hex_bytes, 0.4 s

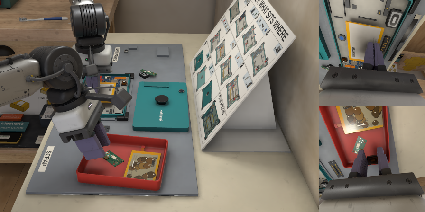R -115 450 567, 34 94 -5, -14 0 -99, 25. L -161 473 840, 0 100 0, -100 0 1, 1. Base. Camera 518, 1 53 85, 100 -1 0

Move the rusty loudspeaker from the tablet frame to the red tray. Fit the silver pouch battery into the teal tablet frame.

800800800800800800FFF82A81D814800800800FFF800800800
